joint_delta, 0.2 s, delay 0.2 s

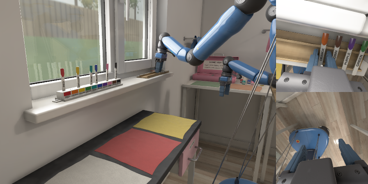R joints 10 -15 126 3 -111 -12, 333 -248 846, 1 5 -100, 6 -100 -5, 87. L joints -16 43 73 -6 -108 31, 672 70 1002, 17 5 -98, 29 -96 0, 22. Torso joints 686. Base. Camera -218 1093 1163, 71 -66 -23, -68 -73 0

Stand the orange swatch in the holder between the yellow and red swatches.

L500501499500500500494
